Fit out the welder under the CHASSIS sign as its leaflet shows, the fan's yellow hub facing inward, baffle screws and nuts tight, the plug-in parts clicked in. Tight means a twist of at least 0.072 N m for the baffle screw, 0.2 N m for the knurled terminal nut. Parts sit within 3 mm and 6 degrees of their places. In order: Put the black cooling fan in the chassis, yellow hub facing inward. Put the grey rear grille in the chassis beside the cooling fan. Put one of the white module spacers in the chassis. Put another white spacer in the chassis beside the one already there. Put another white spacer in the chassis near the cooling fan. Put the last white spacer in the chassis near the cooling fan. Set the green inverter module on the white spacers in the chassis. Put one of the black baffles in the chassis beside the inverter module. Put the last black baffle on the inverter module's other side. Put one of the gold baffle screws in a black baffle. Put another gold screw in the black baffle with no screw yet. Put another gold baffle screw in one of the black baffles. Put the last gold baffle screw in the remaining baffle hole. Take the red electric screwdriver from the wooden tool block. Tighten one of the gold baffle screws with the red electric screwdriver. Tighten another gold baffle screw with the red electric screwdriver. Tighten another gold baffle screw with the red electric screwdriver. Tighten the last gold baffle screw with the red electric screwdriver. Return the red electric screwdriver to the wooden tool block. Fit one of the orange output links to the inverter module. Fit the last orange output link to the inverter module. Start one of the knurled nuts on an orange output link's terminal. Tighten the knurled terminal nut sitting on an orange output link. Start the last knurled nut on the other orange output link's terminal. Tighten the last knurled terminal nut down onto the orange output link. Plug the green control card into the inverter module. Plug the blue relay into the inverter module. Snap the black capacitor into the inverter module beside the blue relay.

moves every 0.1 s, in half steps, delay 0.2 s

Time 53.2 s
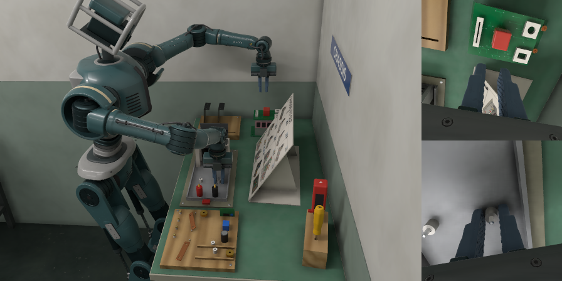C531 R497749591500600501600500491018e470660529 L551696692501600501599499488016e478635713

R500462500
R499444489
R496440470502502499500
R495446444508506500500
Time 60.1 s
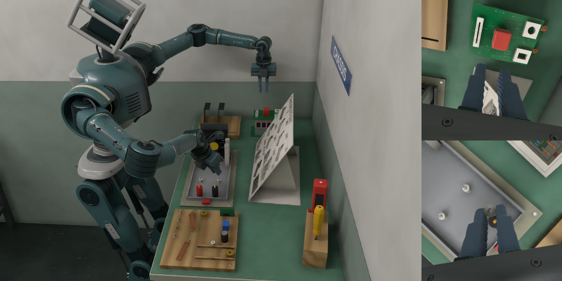C531 R495722579533588535572500431012e451653493 L551697692501600501599499488016e479635713

R505482610501510498500e565508592
R504482609501510498500e557506596
R504482607502510501500e548510599
R503492605502510501500e540512605
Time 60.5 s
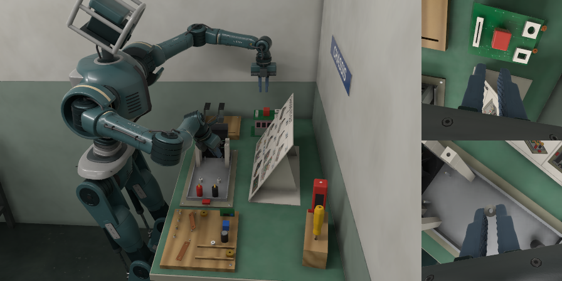C531 R497719602536588532567500426012e465655512 L551697692501600501599499488016e479635713

R502510599500510500500
R503548574501508498500
R503580547
R502582521
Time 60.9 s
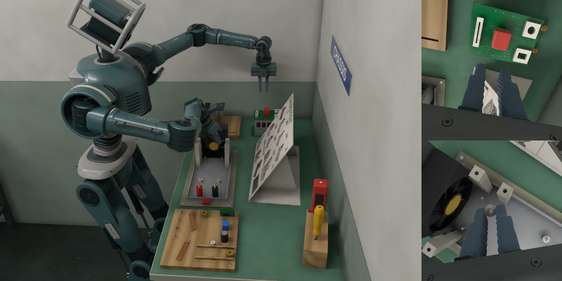C531 R497722623538588529561500421012e471660533 L551696692501600501599499488016e479635713

R501562511500500500500
R501536504
hold
hold
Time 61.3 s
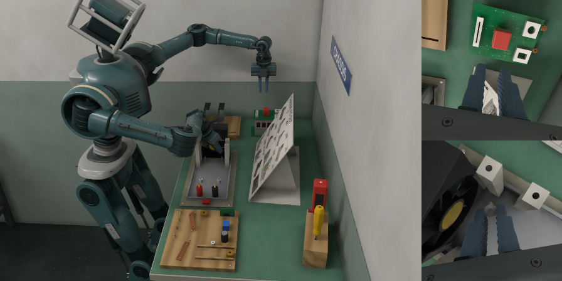C531 R498735626538588529561500421012e470668538 L551696692501600501599499488016e479635713

hold
R507516504
R514530510499500502500
R509530511
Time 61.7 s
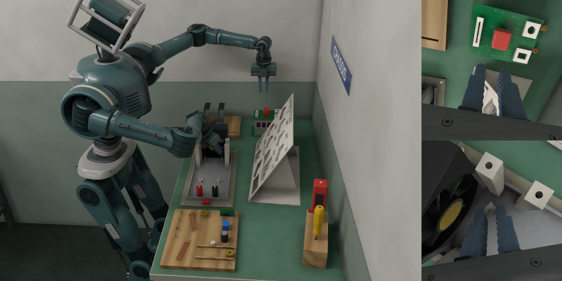C531 R498737626538588529561500421012e470669538 L551696692501600501599499488016e479635713

R505524506
R501520502
R500518500e500502506
R501526498
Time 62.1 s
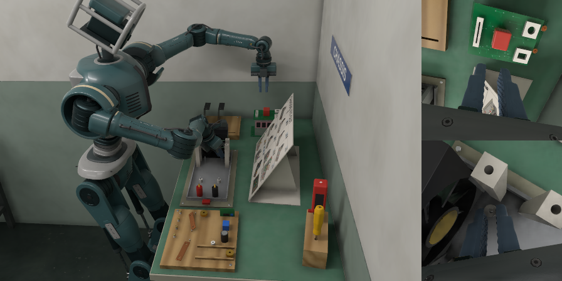C531 R500742628538588529561500421012e469672541 L551696692501600501599499488016e479635713

R501528498
R501520498
R501506498498502499500
hold
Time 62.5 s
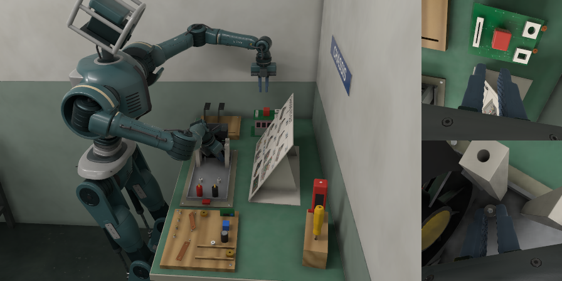C531 R500747628538588530561501421012e468674542 L551696692501600501599499488016e478635713

hold
R501500498499500502510
R501500498499500502506
hold
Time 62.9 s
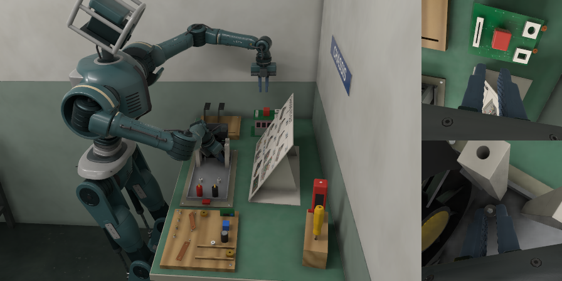C531 R500747628537588529561500421018e468674542 L551696692501600501599499488016e479635713

hold
R499486502
R499462502
R497436497
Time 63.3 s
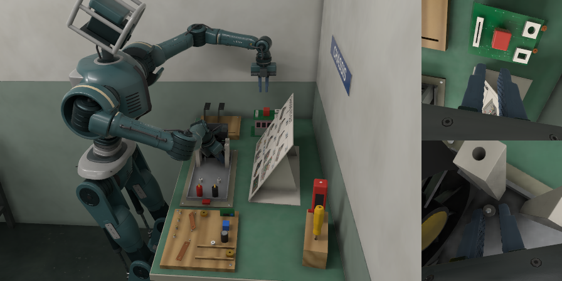C531 R500746628537588529561500421018e468673542 L551696692501600501599499488016e479635713

R490420493
R487408488
R491398487e512440479
R493420467500504500500
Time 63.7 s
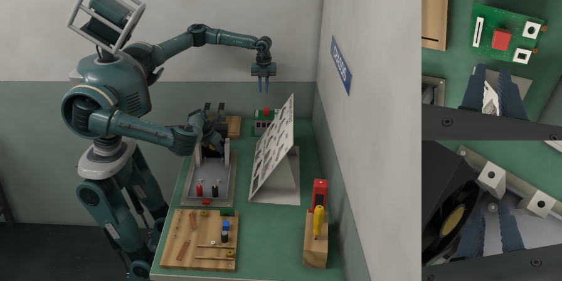C531 R498730627537588529561500421018e471665538 L551696692501600501599499488016e479635713

R493458431500508500500
R491490402500512500504
R492508393500512500500
R490518393498512499500e464498408
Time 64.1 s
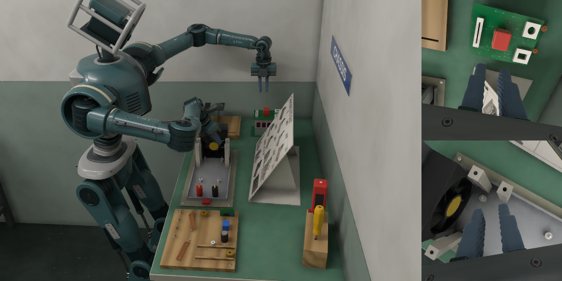C531 R496718613539588527556500417021e469658525 L551696692501600501599499488016e479635713

R490520393498512499500e457496410
R490518393500512500500e450496415
R488520390500514500500e442498414
R488520390500514500500e434498418
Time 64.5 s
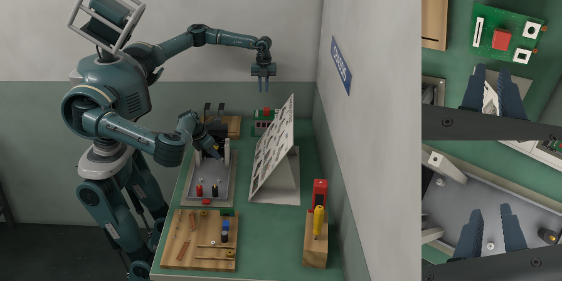C531 R494722590542588523549500413022e460657505 L551696692501600501599499488016e478635713

R488518392499512502500e429496423
R490518393498512501500e426494431
R490518393498512499500e421490435
R490518393500512500500e415488440
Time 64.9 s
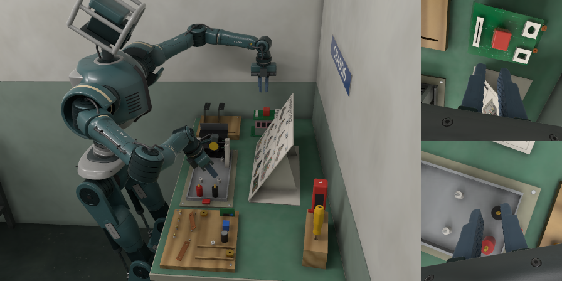C531 R491726566543588519540500408022e445657488 L551697692501600501599499488016e478635713

R488518390500512500500e413488448
R488518392500512500500e413490456
R488516390500512500500e416486465
R488518390499512502500e422486473
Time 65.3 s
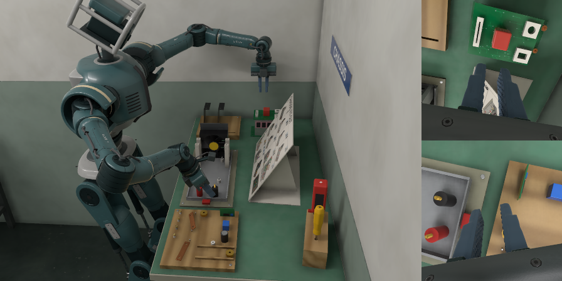C531 R489730543545588515532500405022e426654476 L551697692501600501599499488016e478635713

R490518391498512499500e425488478
R487518394498514499500e432490484
R488516390500514500500e435486487
R489514403500510500500
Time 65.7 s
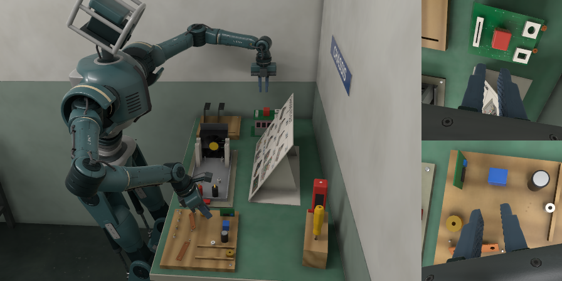C531 R486734520547588510522500403022e409651471 L551696692501600501599499488016e478635713

R491512424500508500500
R494508455500506500500
R500504479
hold
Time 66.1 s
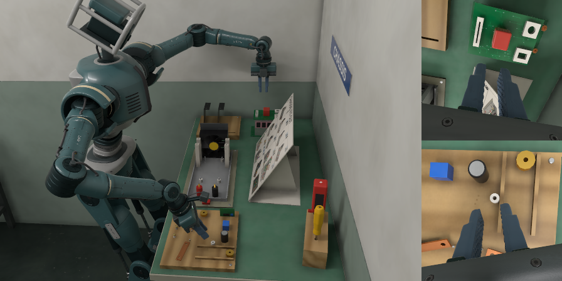C531 R484736503547588508516500401022e401650470 L551696692501600501599499488016e478635713

R500500500
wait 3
R499500502
hold
hold
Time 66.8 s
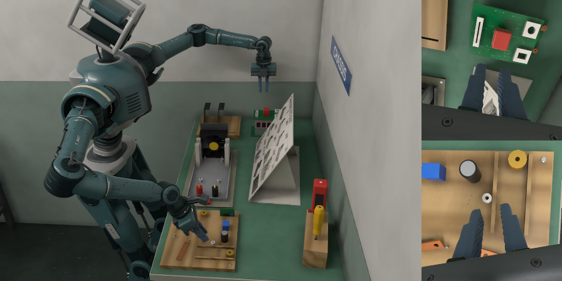C531 R484736503547588507516500401022e400650470 L551696692501600501599499488016e478635713

hold
R511512505
R520524510499500502500
R522532511
R521534508
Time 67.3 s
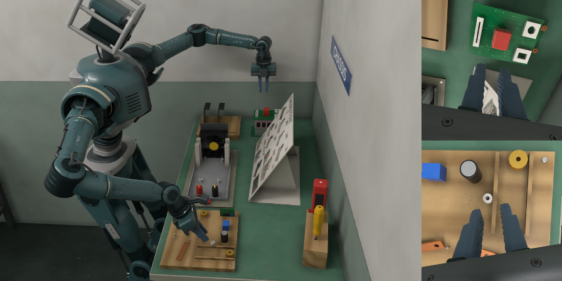C531 R486738504547588507516500401022e404651471 L551696692501600501599499488016e478635713

R513532506
R506526502
R502518501
R500514500
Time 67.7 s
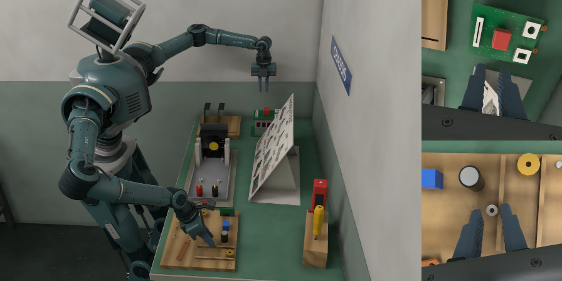C531 R489745505546588507516500401022e410654472 L551696692501600501599499488016e479635713

R500516500500500500494
hold
R499516502501500502494
R499516504503500503494
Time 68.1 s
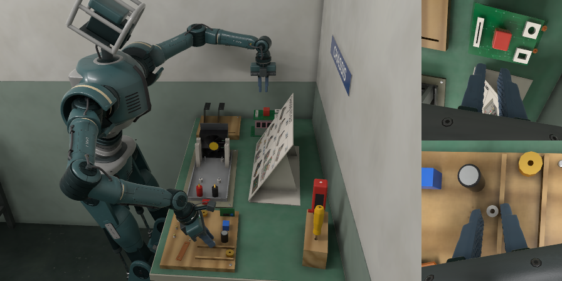C531 R489745505548588506515498401017e409654472 L551696692501600501599499488016e479635713

R500516506503500503495
R500516508503498503496
hold
R499516512504498501497
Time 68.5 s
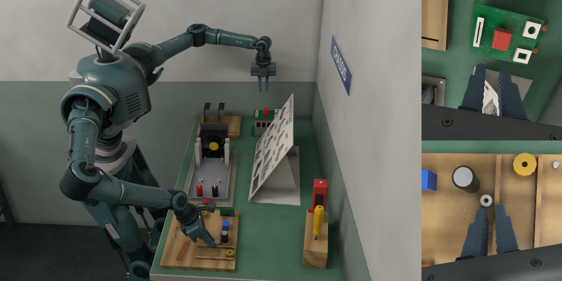C531 R489745503547588505515498401008e410654472 L551696692501600501599499488016e479635713

hold
hold
hold
R497516516506498502497
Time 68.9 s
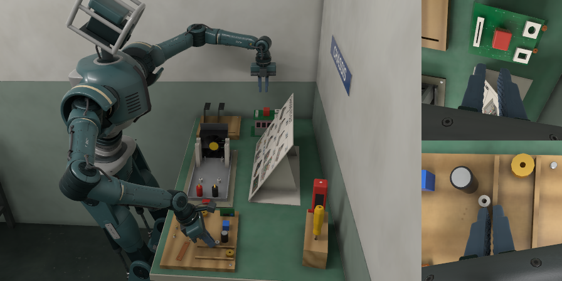C531 R489745503547588505515497401005e409654472 L551696692501600501599499488016e478635713

hold
R505500497500500500505
hold
hold
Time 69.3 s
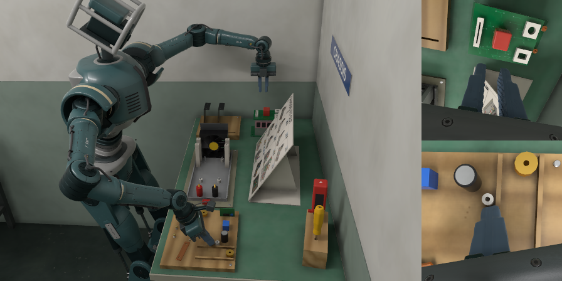C531 R489745504547588505515498401000e409654472 L551696693501600501599499488016e478635713

hold
hold
R496486501502494501500
R494474500502486501500
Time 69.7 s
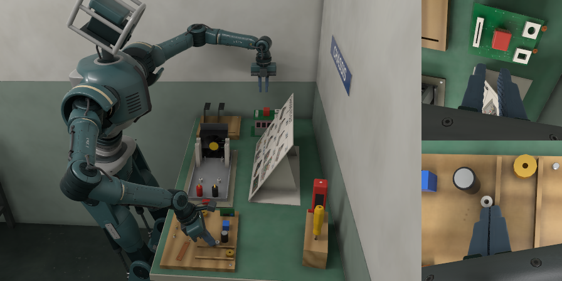C531 R490745504548588505515497401000e409654472 L551696692501600501599499488016e478635713

R498476499501468502500
R506486502501452502500
R512490501502446501500
R510490503502446501526
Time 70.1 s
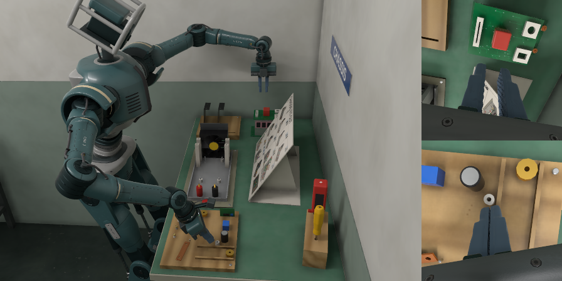C531 R489741504545588513531498405000e408651471 L551696692501600501599499488016e478635713

R507492504502452501500
R507500504504462501500
R503504503502476501500
hold
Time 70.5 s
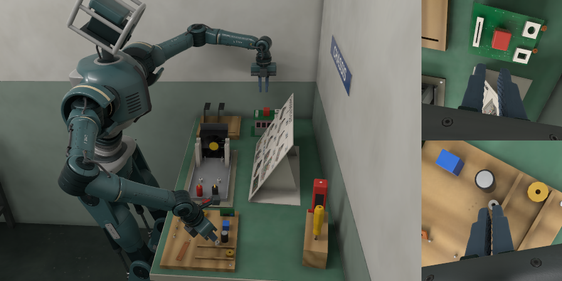C531 R491739504537588530563499422013e411651471 L551696692501600501599499488016e478635713

hold
R500500500
hold
hold
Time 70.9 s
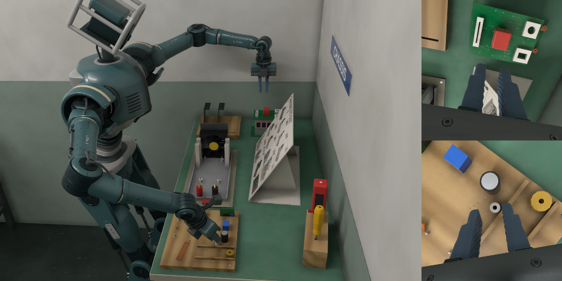C531 R492740504535588533568500427026e411651472 L551696692501600501599499488016e478635713

R509510505
R516520509499500502500
R516526509
R511524505
R504518501
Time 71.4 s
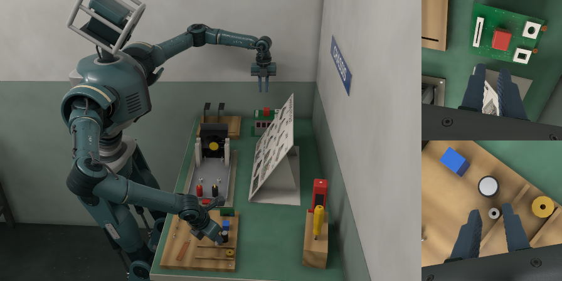C531 R494743505534588532568500427026e415653473 L551696692501600501599499488016e478635713

R500510500
R500504500
hold
hold
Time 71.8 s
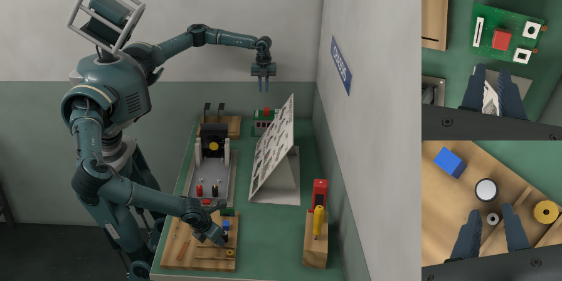C531 R495745506534588532568500427026e416654473 L551696692501600501599499488016e478635713

R500504500500500500494
hold
R498504501501500502494
hold
R497504503500500500495
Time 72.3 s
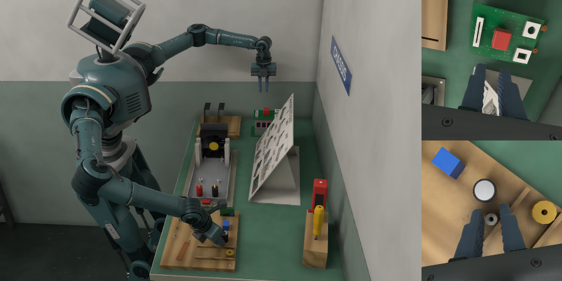C531 R495745505535588532568500427016e417654473 L551696692501600501599499488016e479635713

hold
hold
R498504501501500502496
R498504501501500502496
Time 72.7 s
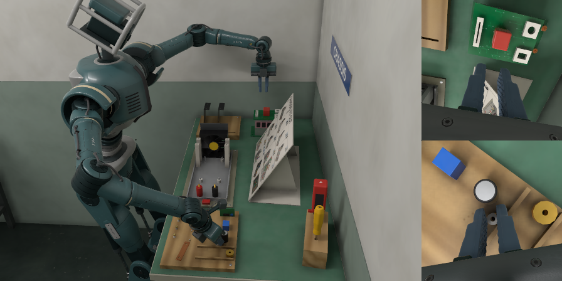C531 R495745506535588532568500427013e416654473 L551696692501600501599499488016e478635713

R498504499500500500504
hold
hold
R494500505e500494500
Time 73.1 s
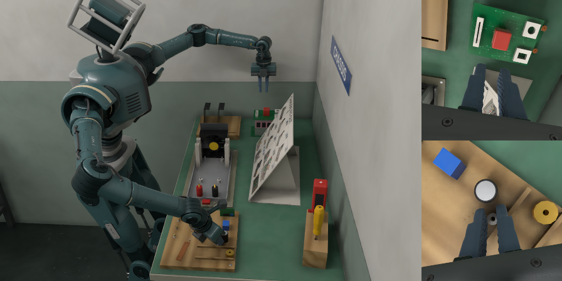C531 R495745506535588532568500427013e416654473 L551696692501600501599499488016e478635713

R488496511e502486499
R484496518e499488498
R483498524e492496498
R486500519e494498498
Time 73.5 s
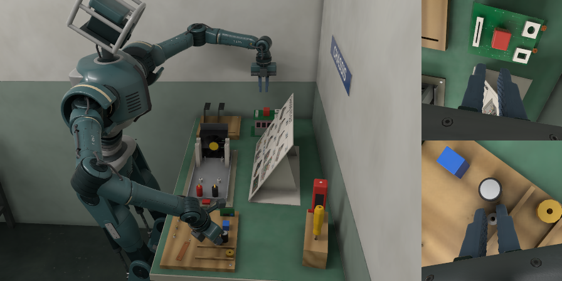C531 R493745507535588532568500427013e416652473 L551697692501600501599499488016e478635713

R490506514500500500511e502500501
Re500500500
hold
R500500500
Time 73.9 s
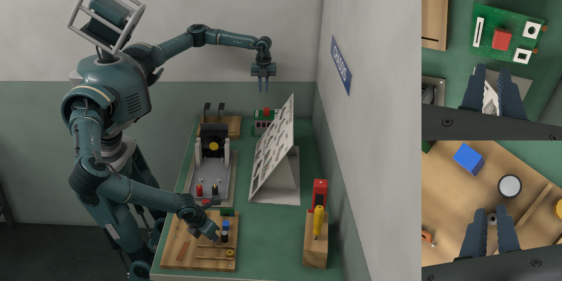C531 R491745511535588532568500427017e415652473 L551696692501600501599499488016e478635713

hold
hold
R494504492
R487506486500498500500
R491508489
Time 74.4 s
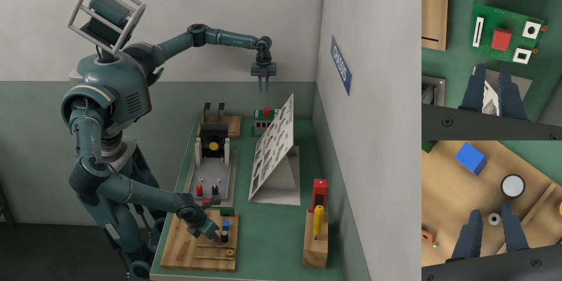C531 R490745511535588532568500427024e415652472 L551696692501600501599499488016e478635713

R497508495
R500506500
R500502500
hold
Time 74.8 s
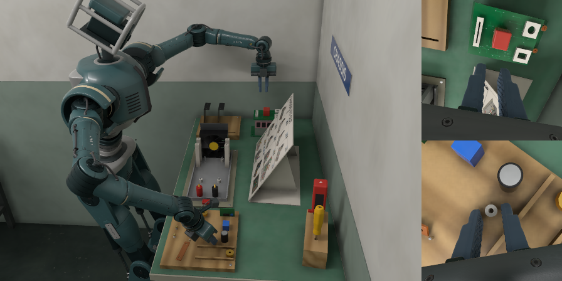C531 R489747509534588532569500427024e414652472 L551696692501600501599499488016e478635713

R500500500500500500494
hold
R501500498500500500494
hold
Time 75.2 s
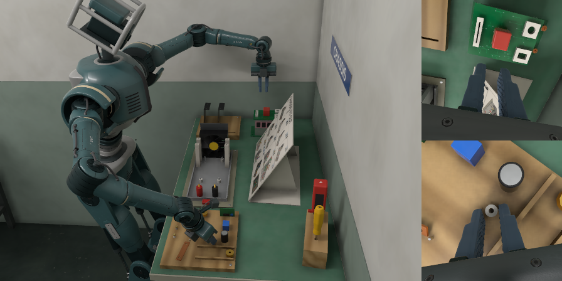C531 R489747509534588533569500427018e414652472 L551696692501600501599499488016e478635713

R500500500500500500495
hold
hold
hold
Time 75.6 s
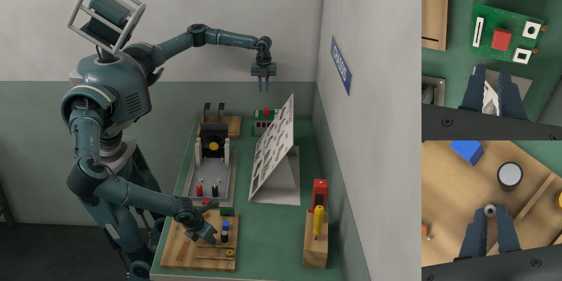C531 R489747509534588533569500427013e414652472 L551696692501600501599499488016e478635713

R500480508500498500500
R500460523500492500500
R497462553500480500500
R496472584499470502500
R497478603500464500500
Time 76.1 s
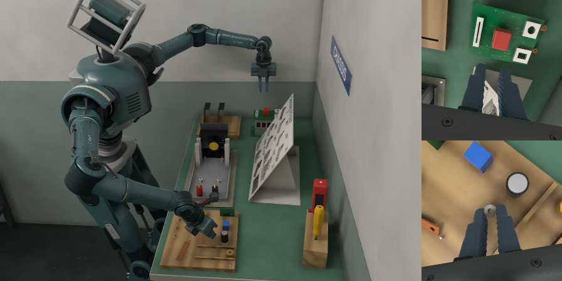C531 R489741515532588535574500432013e414650472 L551696692501600501599499488016e479635713

R498480608500462500500
R496482607500460500500e564496523
R496480605500460500500e564494525
R494480607500462500500e570494533
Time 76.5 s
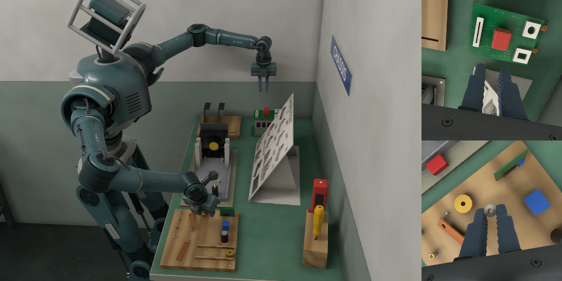C531 R488737537521588542590500455013e425650476 L551696692501600501599499488016e479635713

R494480607500462500500
R496480607502460501500
R496482607502460501500
R494490605500462500500
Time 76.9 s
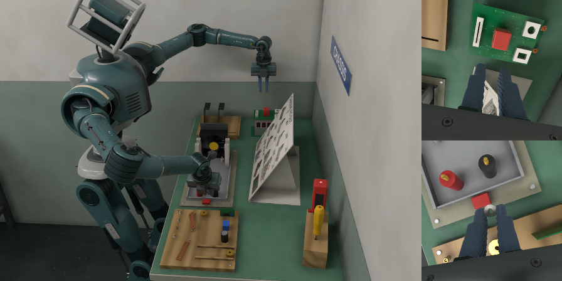C531 R487732560507588546599500484013e440649484 L551696692501600501599499488016e479635713

R494498605500462500500
R494502607502462501500
R494502607502462501500e567512584
R494502607501460498500e561516591
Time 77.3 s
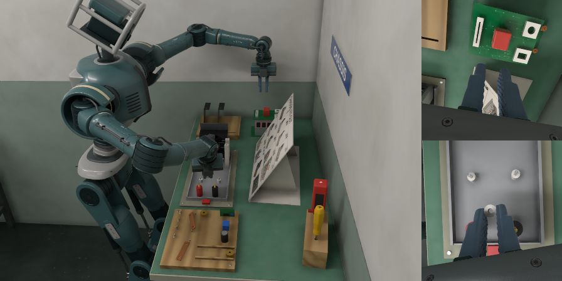C531 R486731583493588547599501513013e455653498 L551696692501600501599499488016e479635713

R494502605500460500500e554520595
R494502605502462501500
R495502603500462500500
R495502603500462500500
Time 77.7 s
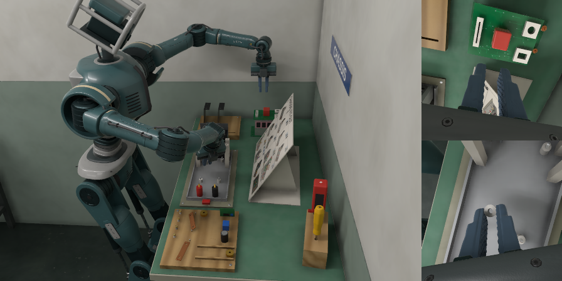C531 R485732606480588543591501541013e467656518 L551697692501600501599499488016e478635713

R495504596502464501500
R496514572502472499500
R498522543501484498500
R501516517
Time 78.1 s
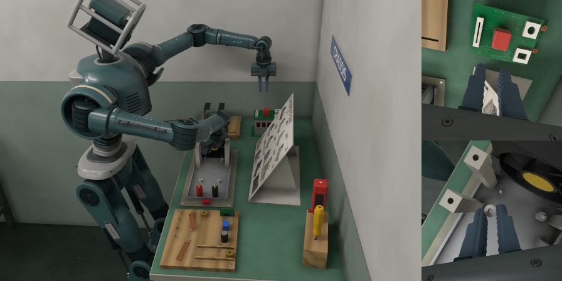C531 R484733626469588537577500564013e472662540 L551696692501600501599499488016e478635713

R501506504500498500500
hold
R500500500
R499502502
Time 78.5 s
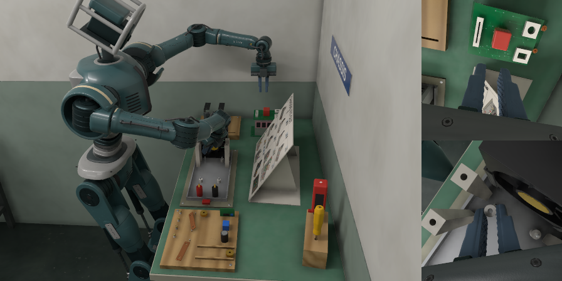C531 R484736628468588536575500566013e472664544 L551696692501600501599499488016e478635713

R498516506501502498500
R497530512
R497530512502502501500
R498524506
R500518500
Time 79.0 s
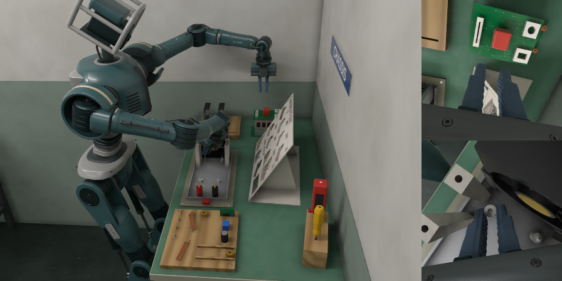C531 R483740630469588536576500565013e471667546 L551696692501600501599499488016e478635713

R500520500
R500524500
R500528500
R500520500
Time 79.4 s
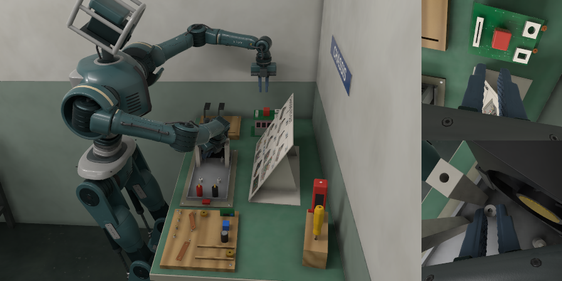C531 R483744630469588537576499565013e470669547 L551696692501600501599499488016e478635713

hold
hold
hold
R500500500500500500510
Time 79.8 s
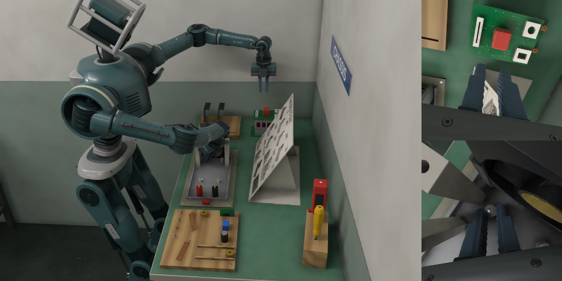C531 R483747630469588537576499565013e470671547 L551696692501600501599499488016e478635713

R500500500500500500505
hold
hold
R500486500 L503512503500500500530
R500464500 L508532507
